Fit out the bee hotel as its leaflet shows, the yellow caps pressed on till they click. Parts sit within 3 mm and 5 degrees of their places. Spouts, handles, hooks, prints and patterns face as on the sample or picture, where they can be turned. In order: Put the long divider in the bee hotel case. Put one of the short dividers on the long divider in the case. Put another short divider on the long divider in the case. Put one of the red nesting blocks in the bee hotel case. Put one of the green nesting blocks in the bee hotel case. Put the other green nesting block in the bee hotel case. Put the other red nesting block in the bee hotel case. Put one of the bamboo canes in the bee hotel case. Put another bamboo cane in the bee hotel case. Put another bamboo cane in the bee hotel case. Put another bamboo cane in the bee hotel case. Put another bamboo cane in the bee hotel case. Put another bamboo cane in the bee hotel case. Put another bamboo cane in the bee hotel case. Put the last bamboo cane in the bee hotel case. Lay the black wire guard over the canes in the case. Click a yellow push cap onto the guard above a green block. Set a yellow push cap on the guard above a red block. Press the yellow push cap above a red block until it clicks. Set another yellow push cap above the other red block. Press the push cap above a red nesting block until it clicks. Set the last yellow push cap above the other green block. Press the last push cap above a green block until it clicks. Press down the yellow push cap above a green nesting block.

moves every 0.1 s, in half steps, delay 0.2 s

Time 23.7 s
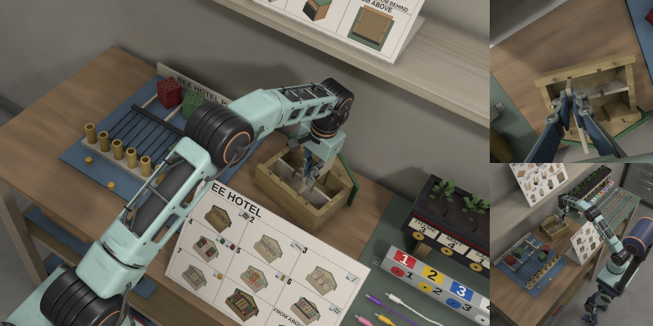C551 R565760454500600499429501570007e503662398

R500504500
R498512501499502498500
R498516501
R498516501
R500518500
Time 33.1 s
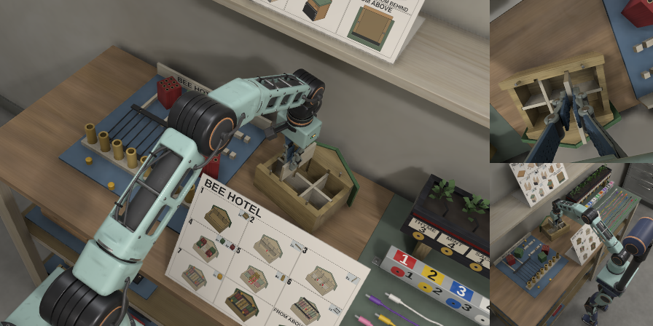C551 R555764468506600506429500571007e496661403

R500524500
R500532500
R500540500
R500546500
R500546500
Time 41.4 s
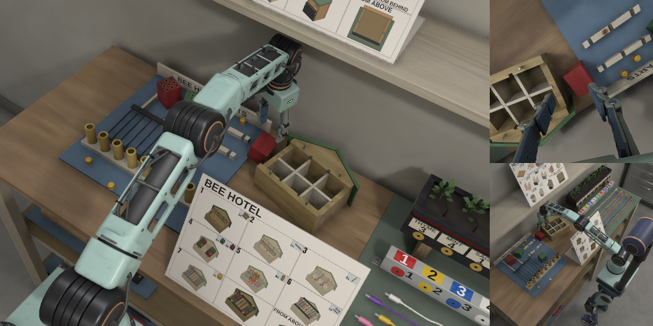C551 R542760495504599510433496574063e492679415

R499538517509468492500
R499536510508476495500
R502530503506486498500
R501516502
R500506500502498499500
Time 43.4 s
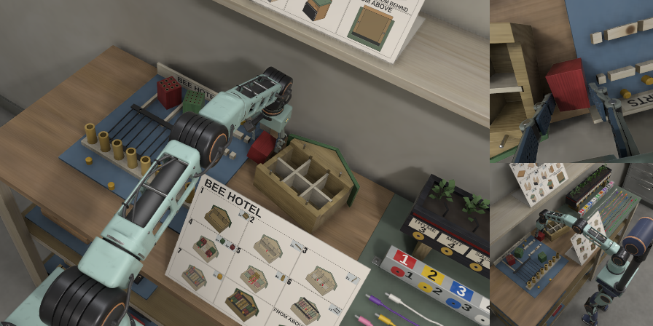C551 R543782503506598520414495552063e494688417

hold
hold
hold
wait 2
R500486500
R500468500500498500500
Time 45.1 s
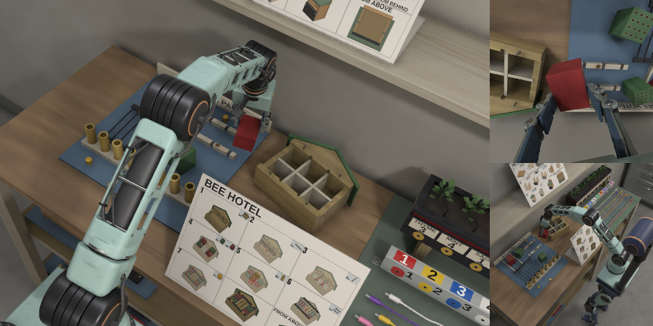C551 R522751488504597523402500517056e482648400

R414496436499474498500
R413500434499472498500
R413500434498472497500
R414500436498472497500
R412500435498472497500
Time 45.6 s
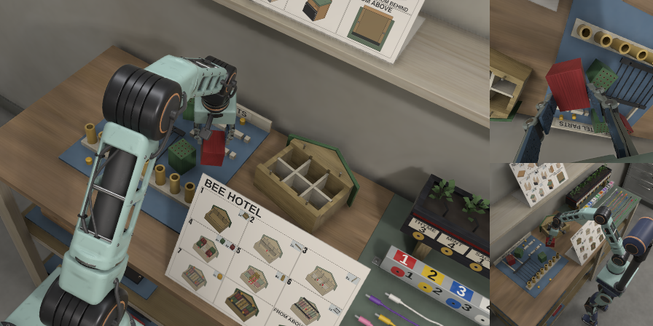C551 R499750470502597524400504492056e472633384

R412500433498472497500
R413500434498472497500
R414504436499472498500
R415510438499474498500
R415518438501474497500
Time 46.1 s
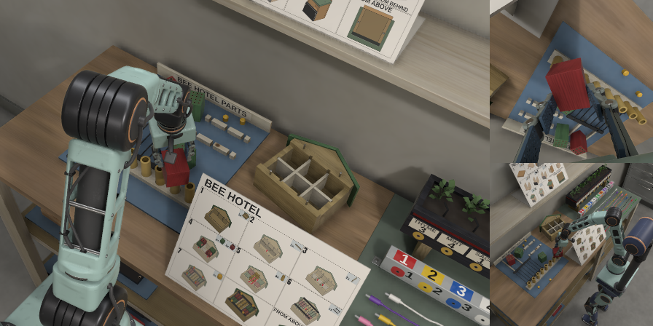C551 R474750452499597524406508466056e463624370

R418532438500472496500
R425546441498472497500
R437564453498472497500
R449578464501474497500
R465586475501474497500
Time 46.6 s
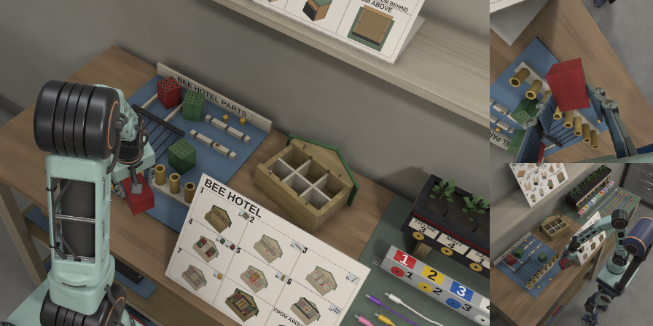C551 R455759438497597524417511445056e458622365

R481582486499478498500
R491562494499486498500
R499538498
R500516500
R500504500
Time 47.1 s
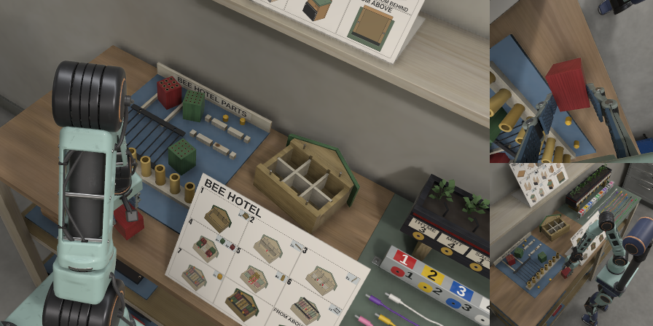C551 R448779433495597523429513430056e457630384

hold
hold
R500506500
R500512500
R500514500
R500510500
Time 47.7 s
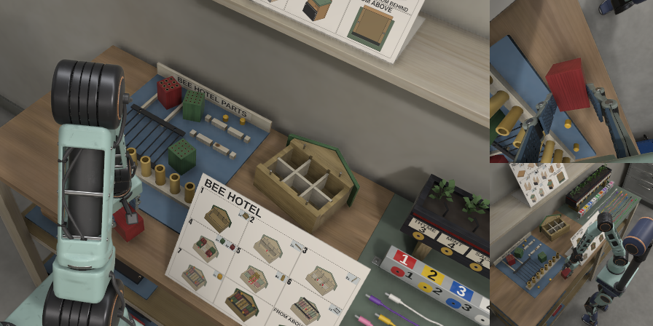C551 R448781433495597523429513431056e456631386

R500506500
R500504500500500500516
hold
hold
hold
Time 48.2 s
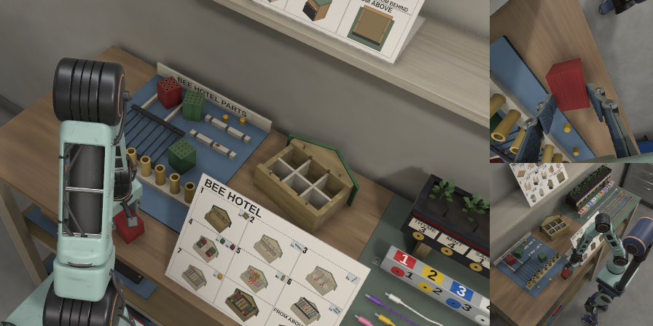C551 R448783433495597523429513431060e456632388

hold
R500502500496500498500
R499502503491502494500
R494504506485502488500
R493508507478502483500
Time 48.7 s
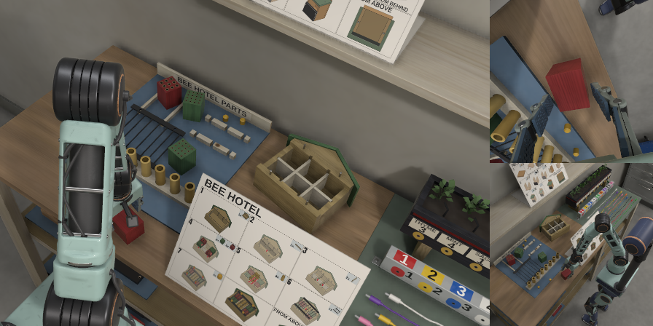C551 R448783433496598521429512430073e453632389

R493510507474502478500
R494508506473502477500e422528526
R493506507473502477500
R493508507473502477500
R494508506473502477500
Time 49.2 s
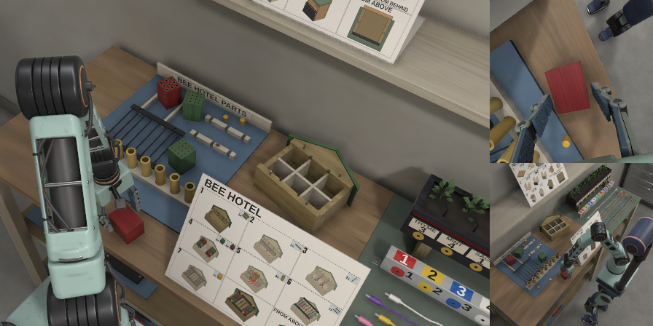C551 R447785435514599499430509429073e435639395

R494508506473502477500
R493508507474502478500
R493508507474502478500
R494508506473502477500
R495508508473502477500
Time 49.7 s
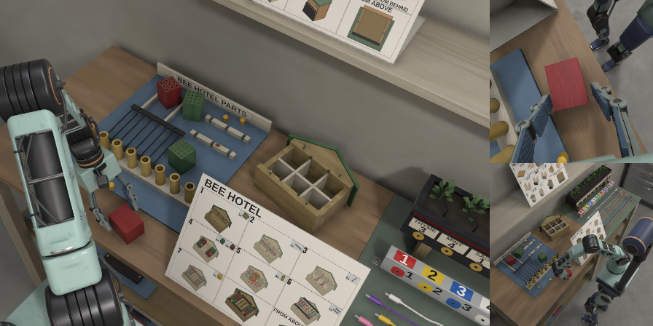C551 R445787437534590474430506429073e423653406

R495508508473502477500
R494506506473502477500
R493506507474502478500
R493508507474502478500
R494508506473502479500
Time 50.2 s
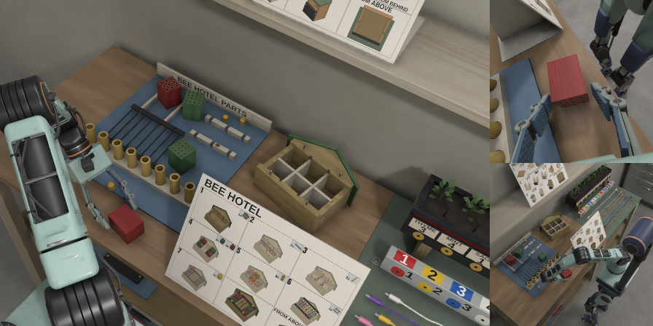C551 R443789439551571452429503429073e416675416

R494506506477502482500
R498504504483500485500
R498502501489500490500
hold
hold
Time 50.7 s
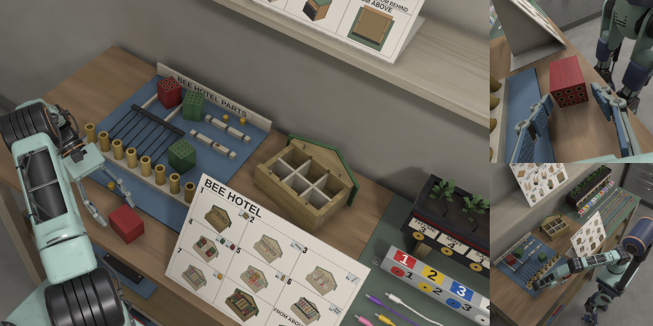C551 R441790441561551439429501430073e413695421

R500500500500500500500
hold
hold
R501500502
R501502502498498501473
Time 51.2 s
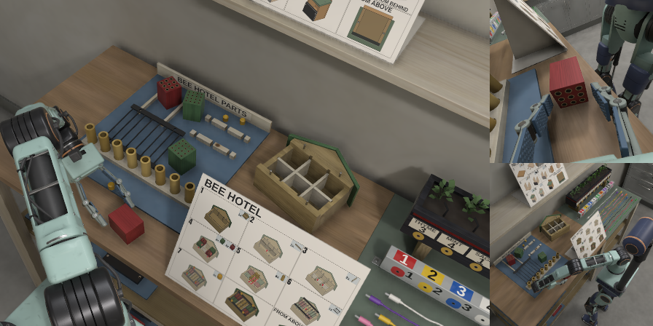C551 R441790441561549438429501430073e413696421

hold
hold
hold
hold
hold
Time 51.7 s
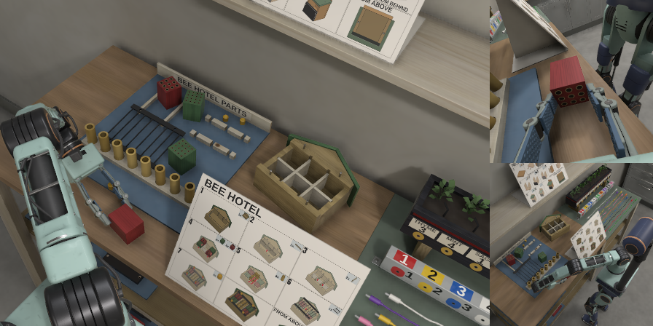C551 R441791441561549438429500429056e413696421

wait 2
R500484500
R500466500503502501500
R501446502508506502500
R501432502514512500500
R507416503523516499500
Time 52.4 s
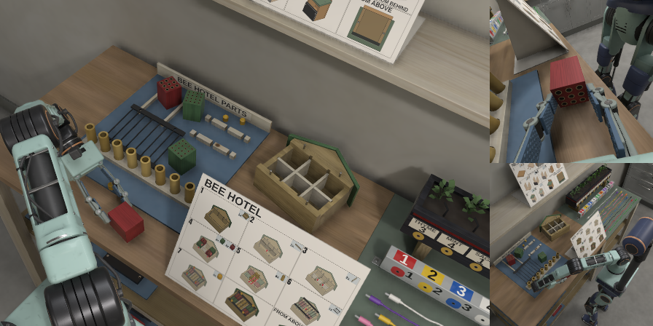C551 R441786441560551439428501430055e414689420

R512404504528520499500e512396464
R519400507528522499500
R525404510528522499500
R537410514528522499500
R548414519528522499500
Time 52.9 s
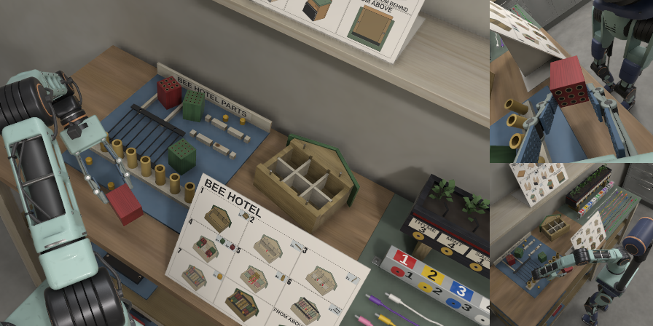C551 R445761442550565443418516445055e419662410

R560424523529522498500
R571436526529522498500
R580452529528520499500
R588464534531520500500
R591480535531520500500
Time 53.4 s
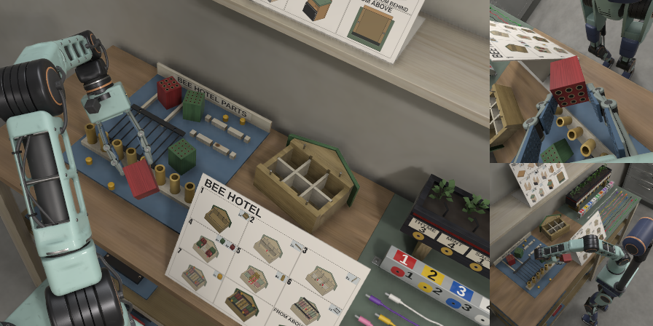C551 R460741448540580454409528470055e431645400

R592490534528520499500
R594496535529520498500
R594498535531522500500
R592500534531520500500e533494500
R596500536532520498500e533496503
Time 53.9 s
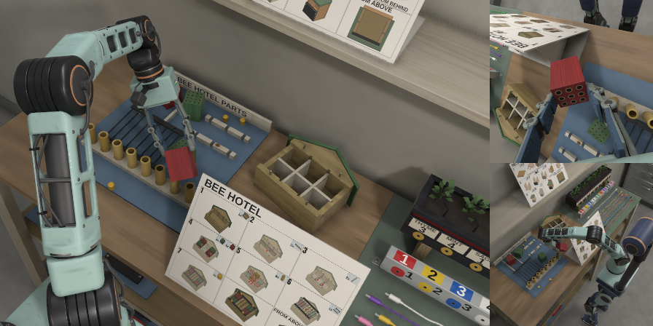C551 R486737457532590471406533498055e442641399

R594500535531520500500
R596500536531520500500
R595500534529522498500
R594500535531522500500
R595500537532520498500
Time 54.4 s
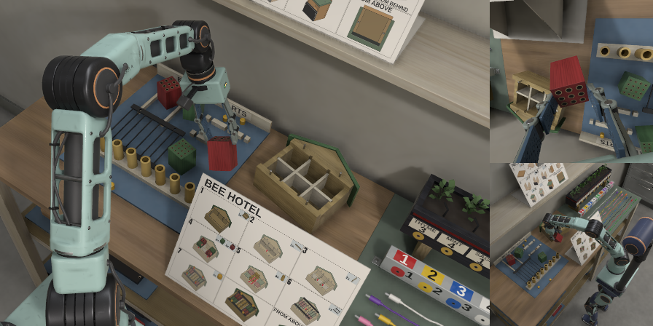C551 R512737467528596492408530526055e453641400

R596502536532520498500
R594504535531522500500
R594510535531522500500
R592518536531520500500
R588524534529520498500
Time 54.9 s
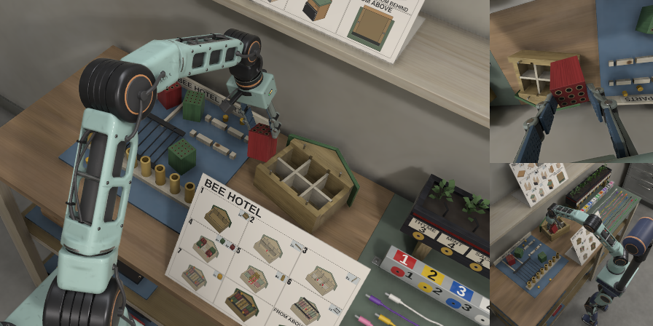C551 R539738476529595513416519552055e467645402

R579540531529520498500
R565554527529520498500
R538552516521514499500
R510540505512506500500
R497522502506502501500
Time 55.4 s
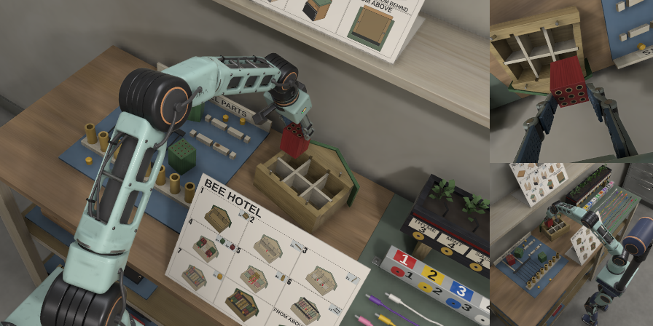C551 R559747483534589530427505568055e477651405

R496508500
R498500501500500500500
hold
R497500499
R499506498501500497500
